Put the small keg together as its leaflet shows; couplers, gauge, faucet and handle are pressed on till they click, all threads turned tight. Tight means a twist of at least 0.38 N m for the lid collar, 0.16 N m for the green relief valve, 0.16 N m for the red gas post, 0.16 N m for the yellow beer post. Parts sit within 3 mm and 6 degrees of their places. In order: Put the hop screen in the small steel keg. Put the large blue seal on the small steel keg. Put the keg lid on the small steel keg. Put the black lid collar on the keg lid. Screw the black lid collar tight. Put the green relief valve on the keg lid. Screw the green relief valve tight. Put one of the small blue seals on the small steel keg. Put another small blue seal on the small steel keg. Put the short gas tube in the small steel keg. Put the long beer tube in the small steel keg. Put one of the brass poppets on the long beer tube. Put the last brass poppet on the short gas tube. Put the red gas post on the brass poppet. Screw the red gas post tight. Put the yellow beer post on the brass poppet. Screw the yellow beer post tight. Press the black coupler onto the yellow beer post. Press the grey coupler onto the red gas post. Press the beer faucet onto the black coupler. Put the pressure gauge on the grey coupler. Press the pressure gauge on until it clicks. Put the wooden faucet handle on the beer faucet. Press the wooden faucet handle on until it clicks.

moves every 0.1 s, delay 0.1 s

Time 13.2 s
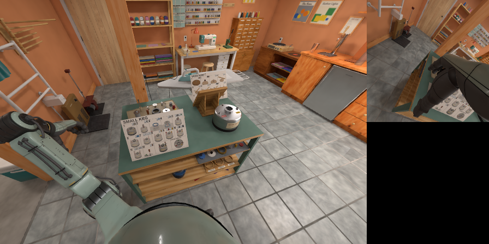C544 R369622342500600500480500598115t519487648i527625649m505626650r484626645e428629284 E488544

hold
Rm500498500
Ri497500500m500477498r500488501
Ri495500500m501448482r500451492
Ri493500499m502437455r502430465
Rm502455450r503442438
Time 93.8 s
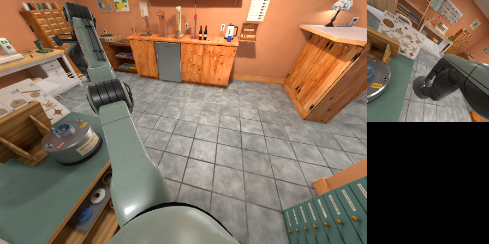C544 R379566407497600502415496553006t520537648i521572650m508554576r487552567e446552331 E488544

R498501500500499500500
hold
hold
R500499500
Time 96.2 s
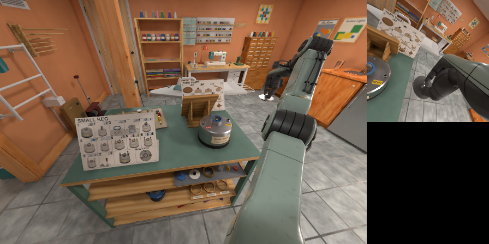C536 R618569409501600504516496599006t519538648i521572650m508554576r487552567e572554316 E556536

hold
hold
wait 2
R487506503500498500500
R473514506500495500500
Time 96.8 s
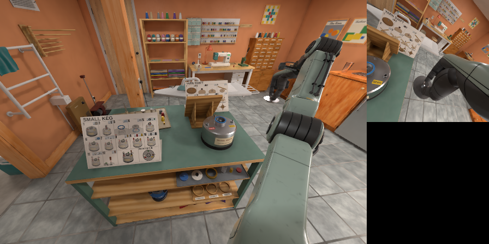C536 R621569407501600504517496598006t519538648i521572650m508554576r487552567e573555315 E557536

R464520510500494500500
R459522512500493500500
R457523511499492500500
R457523510499492501500
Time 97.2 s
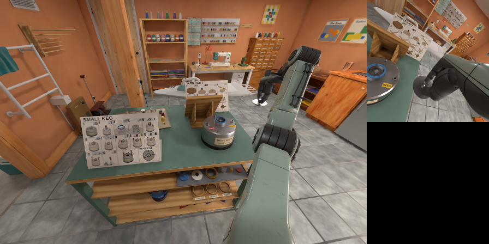C536 R606577411501600504509496600006t519538648i521572650m508554576r487552567e568571320 E557536

R457523510500492501500
R457524511500492500500
R458525511500492500500
R459525510500493501500
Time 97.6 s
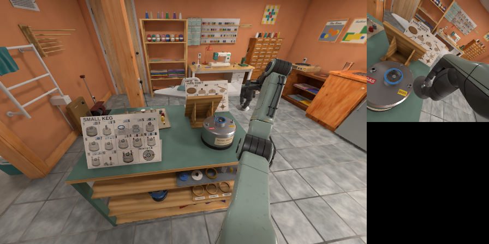C536 R587588416501600504496496600006t519538648i521572650m508554576r487552567e560585324 E557536

R460526509499493501500
R462526509499492501500
R470524508500493500500
R479522506501495500500
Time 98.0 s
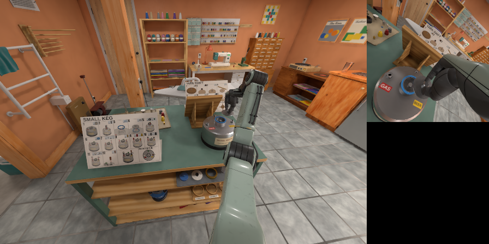C536 R569600420499600503485496599006t519538648i521572650m508554576r487552567e551595326 E557536

R489519503
R497515500500499501500
R500507499
R500502499
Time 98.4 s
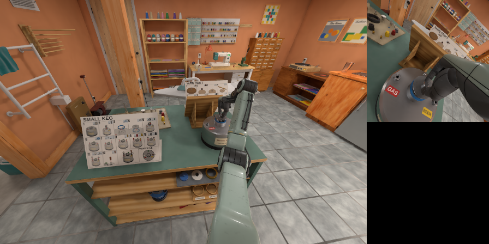C536 R563609422499600504480496598006t519538648i521572650m508554576r487552567e548601325 E557536

hold
hold
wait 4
R501498499
hold
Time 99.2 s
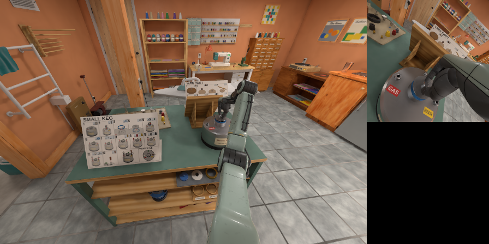C536 R563610422499600504480496598006t519538648i521572650m508554576r487552567e548602325 E557536

R500499500
hold
hold
hold
hold
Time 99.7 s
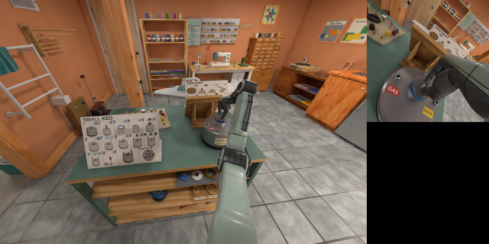C536 R563609422499600504480496598006t519538648i521572650m508554576r487552567e548602325 E557536

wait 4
R500501499
R500504499
R500505499
R500505500
R500505500
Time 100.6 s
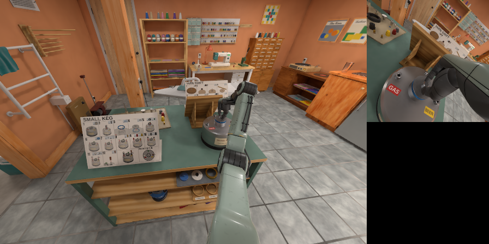C536 R563611422499600504480496598006t519538648i521572650m508554576r487552567e548603325 E557536

R500504499
R500502499
hold
Rt502508498
